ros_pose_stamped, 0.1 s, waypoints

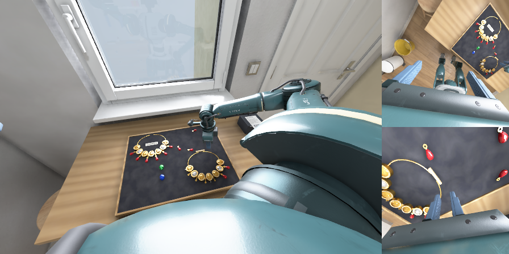R 359 -393 871, -8 -9 -99, 68 -73 1, 23. L 388 150 1276, 0 0 -100, 0 -100 0, 110. Base. Head -39 44. Camera 93 -52 1404, 56 -46 -69, -63 -77 0
right_pose: {position: {x: 0.3594, y: -0.3927, z: 0.8706}, orientation: {x: 0.928, y: 0.367, z: -0.055, w: 0.025}}
right_gripper: {position: 0.0230}
left_pose: {position: {x: 0.3885, y: 0.1503, z: 1.2763}, orientation: {x: -1.000, y: -0.001, z: -0.001, w: 0.000}}
left_gripper: {position: 0.1100}
base: {forward: 0.0000, left: 0.0000, turn_left: 0.000}
head: {pan: -0.687, tilt: 0.767}

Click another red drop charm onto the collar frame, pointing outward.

right_pose: {position: {x: 0.3965, y: -0.4044, z: 0.8697}, orientation: {x: 0.901, y: 0.432, z: -0.040, w: 0.023}}
left_pose: {position: {x: 0.3890, y: 0.1503, z: 1.2755}, orientation: {x: -1.000, y: -0.001, z: -0.001, w: 0.000}}
base: {forward: 0.0006, left: -0.0005, turn_left: 0.001}
head: {pan: -0.685, tilt: 0.766}
